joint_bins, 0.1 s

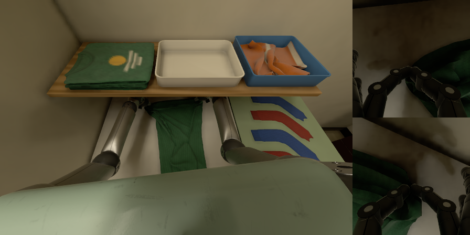R joints 23 3 4 72 -21 -66 84, 699 -243 794, 46 8 -88, 36 -93 10, 0, tips 0 -11 145, 23 78 145, 0 6 147, -23 81 144. L joints 23 4 -16 72 -9 -66 100, 696 158 791, 47 -1 -88, -23 -97 -11, 0, tips 0 5 144, 23 -82 144, 0 -5 148, -23 -84 143. Torso joints 800. Base. Head -6 59. Camera 123 -8 1511, 51 -6 -86, -11 -99 0

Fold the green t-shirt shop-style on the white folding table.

128 128 128 128 128 128 128 0 128 128 128 128 128 128 128 128 128 128 126 129 128 128 128 128 129 128 129 0 128 150 142 128 126 127 128 94 154 128 129 127 128 128 128 128 128 128
